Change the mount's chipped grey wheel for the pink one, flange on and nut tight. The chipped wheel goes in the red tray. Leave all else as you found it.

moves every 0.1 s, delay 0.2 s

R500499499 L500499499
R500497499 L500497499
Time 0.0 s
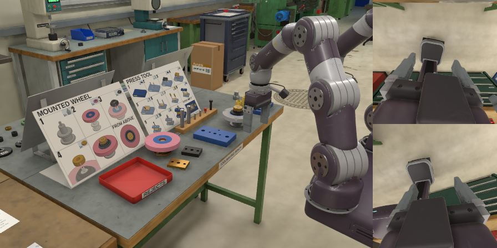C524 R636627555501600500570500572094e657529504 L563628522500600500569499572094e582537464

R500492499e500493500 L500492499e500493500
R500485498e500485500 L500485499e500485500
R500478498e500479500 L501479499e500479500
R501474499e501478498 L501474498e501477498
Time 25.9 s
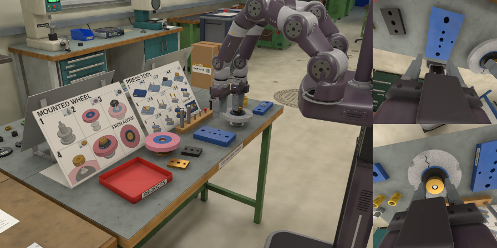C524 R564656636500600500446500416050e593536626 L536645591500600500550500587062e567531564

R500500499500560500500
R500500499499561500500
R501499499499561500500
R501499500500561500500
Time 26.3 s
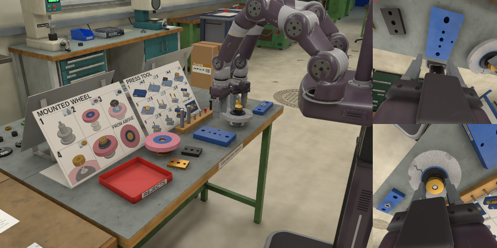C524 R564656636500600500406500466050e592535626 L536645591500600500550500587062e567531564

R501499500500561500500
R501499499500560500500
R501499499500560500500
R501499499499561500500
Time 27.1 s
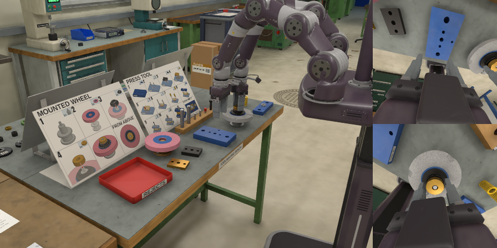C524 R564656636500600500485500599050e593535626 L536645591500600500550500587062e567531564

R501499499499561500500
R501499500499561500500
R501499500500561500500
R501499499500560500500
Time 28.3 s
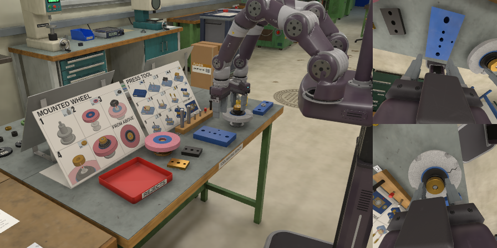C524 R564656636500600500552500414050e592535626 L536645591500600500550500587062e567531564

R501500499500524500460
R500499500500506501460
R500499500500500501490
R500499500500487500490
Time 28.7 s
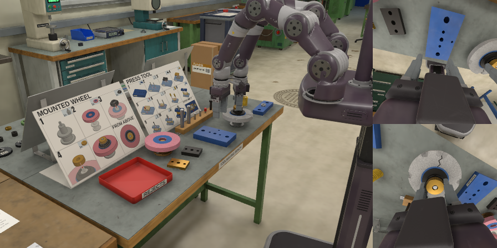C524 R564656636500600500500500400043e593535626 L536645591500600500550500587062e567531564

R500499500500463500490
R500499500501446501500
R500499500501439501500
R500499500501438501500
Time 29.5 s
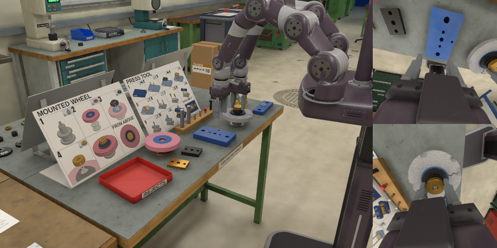C524 R564656636500600500594499465043e593535626 L536645591500600500550500587062e567531564

R500499500501439501500
R500499500500439501500
R500499500500439501500
R500499500500439501500
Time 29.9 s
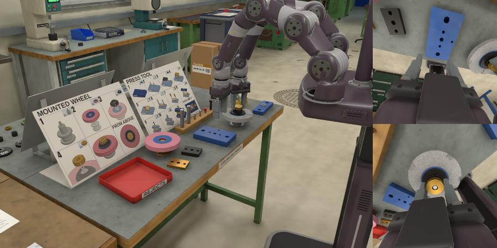C524 R564656636501600500587499550043e593536626 L536645590500600500550500587062e567531564

R500499500500439501500
R500499500500439501500
R501499500500439501500
R501499500500440501500
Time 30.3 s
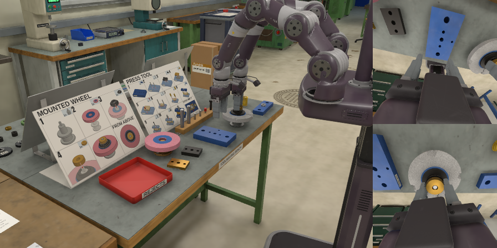C524 R564656636501600500516500599043e593536626 L536645590500600500550500587062e567531564

R501499500500439501500
R501499500500439500500
R501499500500439500500
R501499500500439501500
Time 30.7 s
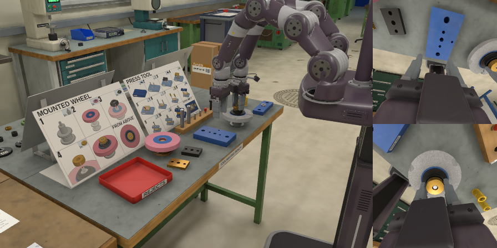C524 R564656636500600500443500582043e593535626 L536645590500600500550500587062e567531564

R501499500501439501500
R501499500501440501500
R500499500501439501500
R500499500501439501500
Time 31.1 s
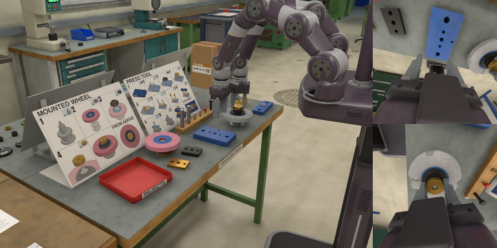C524 R564656636500600499400500509043e593535626 L536645590500600500550500587062e567531564

R500499500501439501500
R500499500500452501500
R500499500500476501500
hold
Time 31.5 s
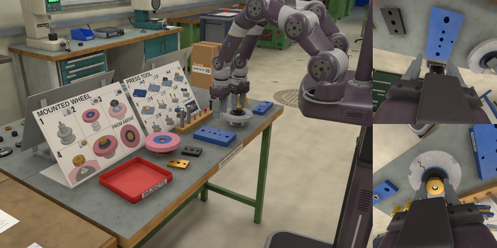C524 R564656636501600500430500429043e593536626 L536645591500600500550500587062e567531564

hold
R500499500500500501510
R500499500500500501507
hold
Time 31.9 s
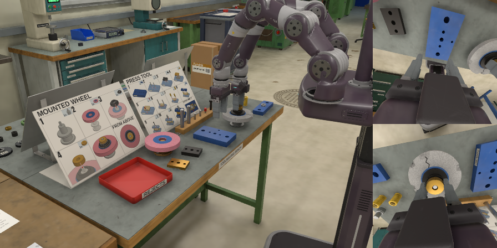C524 R564655636501600500447500415043e593536626 L536645590500600500550500587062e567531564

R502500499
R502499499500504500500
R501499499500525500500
R501499499500547500500
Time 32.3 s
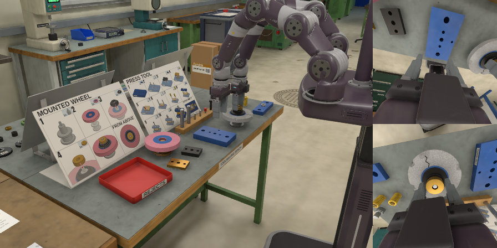C524 R564656636500600500446500416050e593535626 L536645591500600500550500587062e567531564

R501499499500558500500
R501499499500560500500
R501499499499561500500
R501499499499560500500
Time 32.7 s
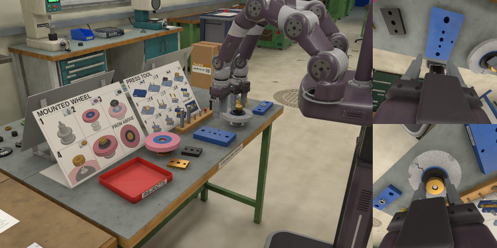C524 R564655636500600500410500456050e593535626 L536645591500600500550500587062e567531564

R501499500500561500500
R500499500500561499500
R500499499499561500500
R501499499499562500500
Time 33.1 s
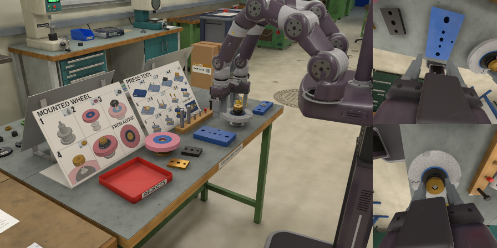C524 R564655636500600500414500551050e593535626 L536645591500600500550500587062e567531564

R502500500500560500500
R501499500500560499500
R501499499499561500500
R500499499499562500500
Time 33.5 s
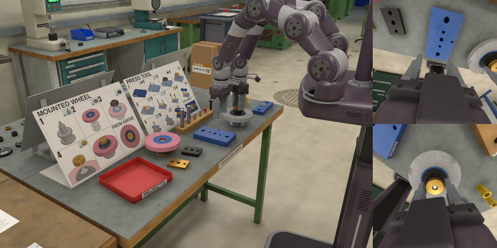C524 R564656636500600500474500596050e593535626 L536645591500600500550500587062e567531564

R501500499500561500500
R501499499500560500500
R501499499499561500500
R501499500499561500500
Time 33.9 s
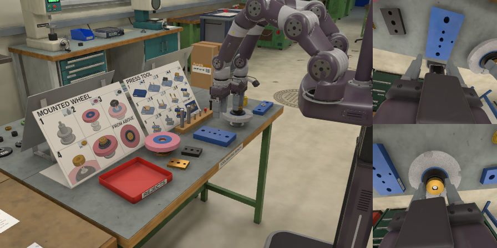C524 R564656636500600500566500575050e593535626 L536645591500600500550500587062e567531564

R501499500500561500500
R501499499500560500500
R501499499500561500500
R501499499499560500500
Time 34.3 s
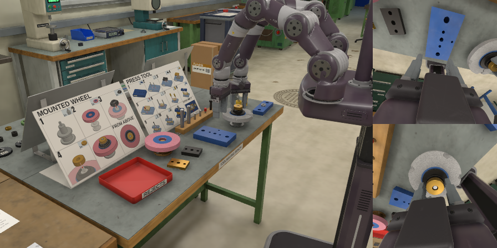C524 R564656636500600500600500507050e593535626 L536645591500600500550500587062e567531564

R501499499499561500500
R501499500500560500500
R501499500500561500500
R500500499500556500460
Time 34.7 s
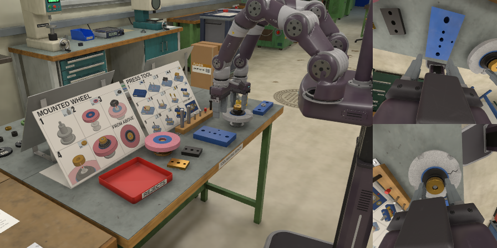C524 R564655636500600499570500428050e593535626 L536645591500600500550500587062e567531564

R500500499500536500460
R500499499500514500460
R500499500500502500490
R500499500500496500490
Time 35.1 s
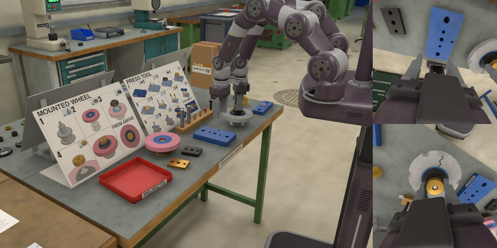C524 R564656636500600500500500400043e593535626 L536645590500600500550500587062e567531564

R500499500500475500490
R500499500500453500500e496499501 Le500501500
R500499500500441501500
R500499500500438501500
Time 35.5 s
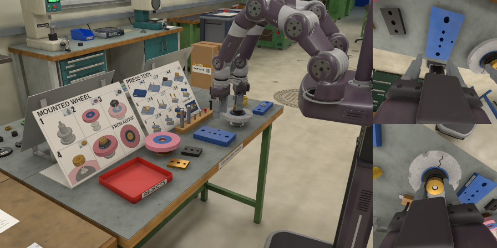C524 R564656636500600500513500401043e593535626 L536645590500600500550500587062e567531564

R500499499501438501500
R500499499501439501500
R500499499501439501500
R501499499501439501500
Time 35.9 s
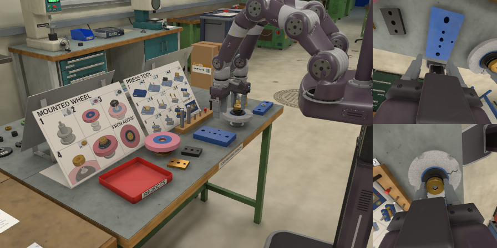C524 R564655636500600500589500455043e593535626 L536645591500600500550500587062e567531564

R501499499501440501500
R501499499500439501500
R501499499500439501500
R501499499500440501500
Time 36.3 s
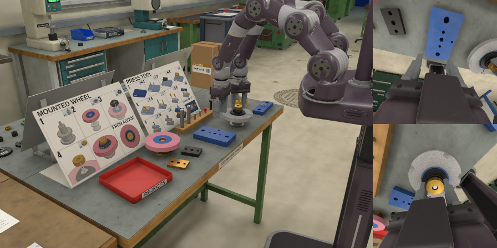C524 R564655636500600500596500530043e593535626 L536645591500600500550500587062e567531564

R501499499500440500500
R501499500500439500500
R501499500500439500500
R501499500500439500500
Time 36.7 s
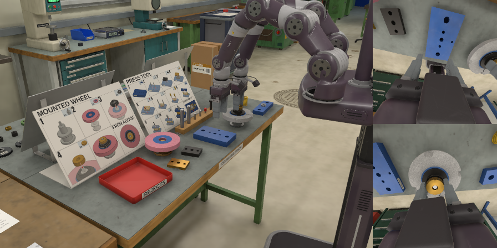C524 R564655636500600500528500596043e593535626 L536645591500600500550500587062e567531564

R501499500500439501500
R501499500501438501500
R501499500501439500500
R501499500501439500500
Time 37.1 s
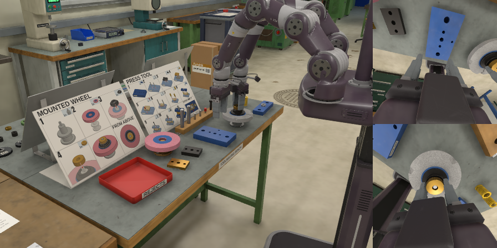C524 R564655636500600499443500582043e593535626 L536645590500600500550500587062e567531564

R501499500501439501500
R501499500501440501500
R501499500501440501500
R501499500501439501500
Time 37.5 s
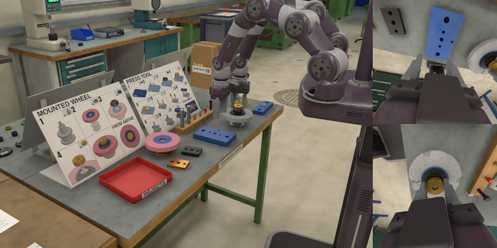C524 R564655636500600499400500508043e593535626 L536645590500600500550500587062e567531564

R500499500501439501500
R501499500500444501500
R501498499500464500500
R501496499500485500500
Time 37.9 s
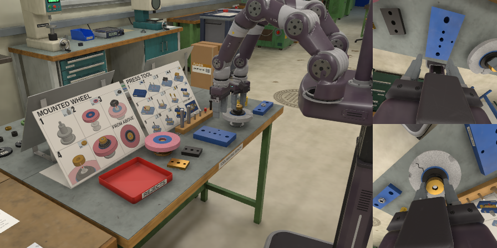C524 R564655636500600500422500437043e593535626 L536645591500600500550500587062e567531564

R500494499
R501492500
hold
hold
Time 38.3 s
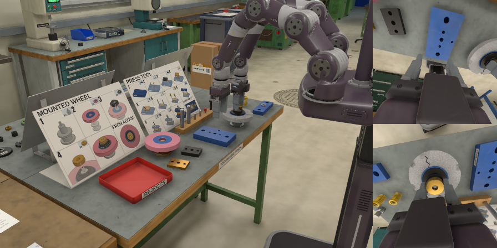C524 R564654636500600500447500415043e594534626 L536645591500600500550500587062e567531564

hold
hold
R500494499
R501489500500502500500
R503484503500508500500
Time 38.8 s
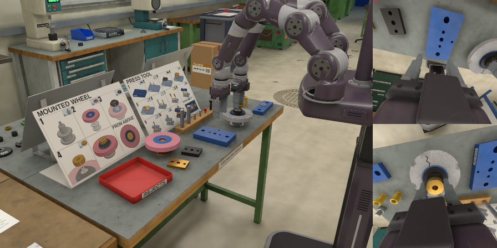C524 R564653636500600500447500415043e594533626 L536645591500600500550500587062e567531564

R505483508500518500500
R508487515500533500500
R510494523500547500500
R512500527500555500500
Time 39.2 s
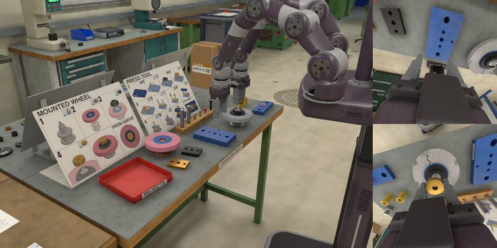C524 R565648638500600500437500423043e597529626 L536645591500600500550500587062e567531564

R512502528500558500500
R513502529500560500500 L501499500
R513502528500560499500 L503499502
R512505527500561499500 L507500510500499500500
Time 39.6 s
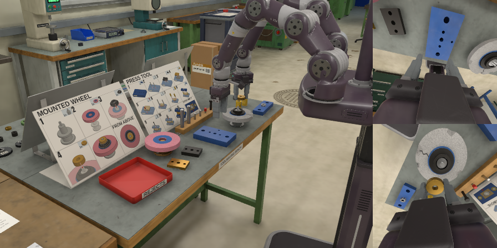C524 R569647648499600500401499487043e600529633 L536645591500600500550500587062e567531564

R511511525500560500500 L513501520
R511521523500560500500 L519501531500498500500
R509529520500560500500 L524501539501496500500
R508534518500560500500 L527502544501496500500
